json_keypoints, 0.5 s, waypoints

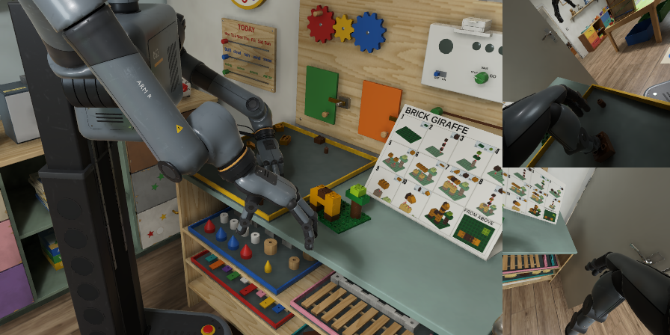R 395 -315 986, 0 0 -100, 100 0 0, 96, tips 17 -13 122, 29 106 123, 6 107 125, -18 107 121. L 334 269 747, 6 -13 -99, -40 90 -14, 50, tips 17 -14 124, 27 -80 124, 6 -80 124, -13 -41 66. Base. Camera 438 -987 1464, -11 88 -47, 99 12 -1
{"right": {"points": [394.7, -315.2, 1106.0, 336.7, -315.2, 986.0, 452.7, -315.2, 986.0], "thumb": [16.8, -12.7, 121.9], "index": [29.1, 106.0, 123.5], "middle": [5.6, 107.0, 124.6], "ring": [-18.0, 106.8, 121.1]}, "left": {"points": [326.6, 284.5, 865.5, 319.9, 300.8, 741.8, 348.0, 237.5, 751.7], "thumb": [17.0, -13.6, 124.0], "index": [26.5, -79.7, 124.3], "middle": [5.6, -80.3, 124.4], "ring": [-13.1, -40.5, 66.4]}, "base": [0.0, 0.0, 0.000]}

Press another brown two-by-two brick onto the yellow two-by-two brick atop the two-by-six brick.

{"right": {"points": [395.2, -315.2, 1105.9, 337.1, -315.1, 985.9, 453.1, -315.1, 985.8]}, "left": {"points": [330.8, 271.8, 865.6, 324.3, 287.7, 741.7, 352.4, 224.2, 752.0], "thumb": [16.0, -13.6, 124.0], "index": [26.3, -79.8, 124.3], "ring": [-13.2, -40.5, 66.5]}, "base": [0.1, 0.0, 0.000]}
